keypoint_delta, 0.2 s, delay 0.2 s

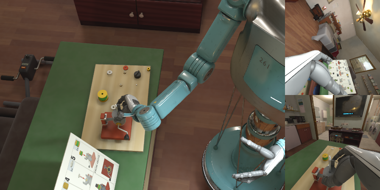R -167 1209 715, -64 76 5, 9 0 100, 38, tips 15 10 124, 15 82 126, 6 45 63. L 252 1068 444, -97 -17 19, 24 -37 90, 96, tips 15 12 123, 21 -106 124, 4 -106 125. Camera 2159, -5 84 54, 100 6 0

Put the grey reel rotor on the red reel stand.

R499500501501500495502500504t500496500i500504500m500500500 L500500500500500500500500500
